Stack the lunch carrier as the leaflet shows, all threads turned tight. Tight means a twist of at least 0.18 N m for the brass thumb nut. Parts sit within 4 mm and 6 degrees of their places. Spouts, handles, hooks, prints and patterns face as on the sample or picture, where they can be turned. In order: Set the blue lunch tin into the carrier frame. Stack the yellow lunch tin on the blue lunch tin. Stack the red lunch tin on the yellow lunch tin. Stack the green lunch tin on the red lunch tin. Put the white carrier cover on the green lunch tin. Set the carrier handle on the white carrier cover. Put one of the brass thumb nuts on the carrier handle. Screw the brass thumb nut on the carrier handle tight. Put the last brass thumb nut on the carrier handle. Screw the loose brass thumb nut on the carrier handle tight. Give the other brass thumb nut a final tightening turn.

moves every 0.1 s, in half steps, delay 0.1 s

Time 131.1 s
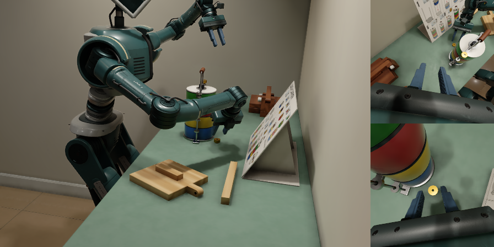C519 R537638623481581555594500533038e487595551 L540561696534581453411512455030e488556776

L512496524492462507500
L511498522492466507500
L509498518493470505500
L506498514494478503500
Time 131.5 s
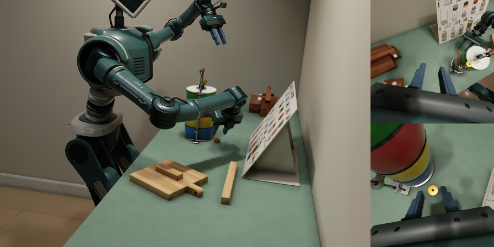C519 R537638623481581555594500533038e487595551 L542560701542580458426504433030e486556777

L504498509496486503500
hold
hold
hold
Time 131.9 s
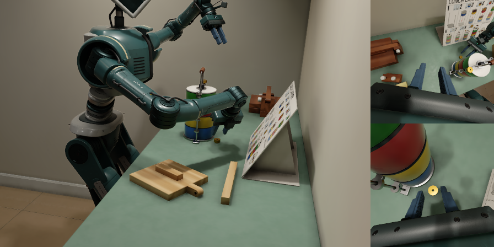C519 R537638623481581555594500533038e487595551 L543560703545580460434500425030e485557778

hold
hold
hold
R499502502
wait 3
R498504504
R496512507
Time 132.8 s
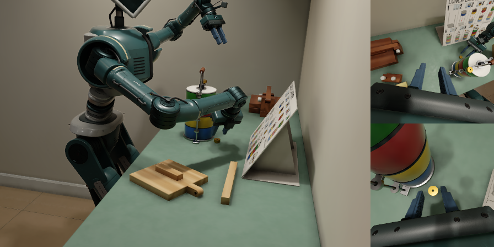C519 R537638623481582555594500533038e487595551 L543560703545580460434500425030e485557778

R496522512498498499500
R495528513
R496530512
R496528507
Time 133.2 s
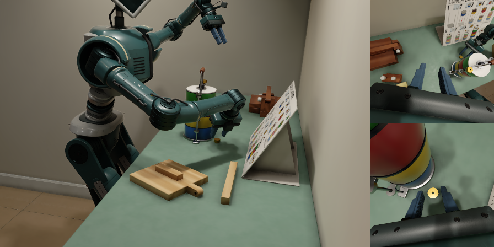C519 R536643626481582554594500534038e487597553 L543560703545580460434500425030e485557778

R498522504
R500514500
hold
hold
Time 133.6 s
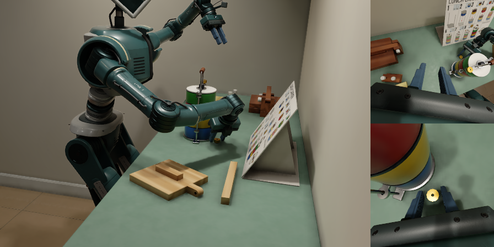C519 R536647626481582554594500534038e487599553 L543560703545580460434500425030e485557778

R500500500500500500462
hold
hold
hold
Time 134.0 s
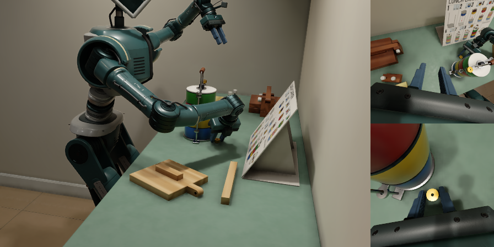C519 R536647626481582554594500534025e487599553 L543560703545580460434500425030e485557778

hold
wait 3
R500492500
R499484497
R499466488500496500500
